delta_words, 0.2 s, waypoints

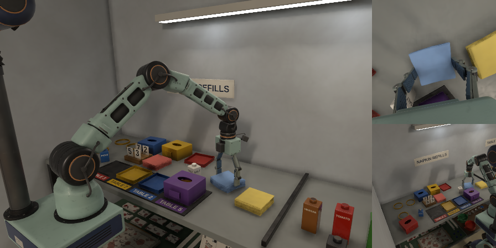R 160 526 1021, 0 100 -1, 54 0 -84, 102. Base. Camera 562, -1 27 96, 100 3 0

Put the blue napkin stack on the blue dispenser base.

R left 15 up 33 away 1 ccw 1 close 1 B500500500
